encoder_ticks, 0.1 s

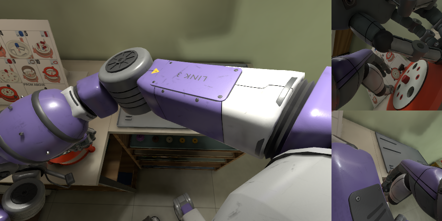R joints 90 -17 -101 72 58 -115 158, 390 116 64, 0 -2 -100, 39 -92 2, 13, tips 15 32 124, 24 59 125, 6 62 125, -10 43 55. L joints 75 60 -108 116 -51 -65 100, 490 202 76, 73 12 -67, -66 38 -65, 30, tips 14 -25 124, 24 -70 126, 6 -69 126, -10 -40 66. Torso joints 463. Base. Head -29 60. Camera 129 -33 534, 44 -25 -86, -49 -87 0
3076,1854,899,2868,2704,734,3843,13,15,32,124,24,59,125,6,62,125,-10,43,55,2905,2730,823,3370,1473,1314,3185,30,14,-25,124,24,-70,126,6,-69,126,-10,-40,66,463,0,0,2048,1716,2726

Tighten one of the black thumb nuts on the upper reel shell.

3076,1855,900,2868,2704,734,3841,0,15,36,123,23,57,125,6,60,124,-10,43,56,2902,2727,821,3361,1471,1317,3193,46,19,-9,125,24,-70,126,6,-70,126,-10,-40,66,463,0,0,2048,1715,2726
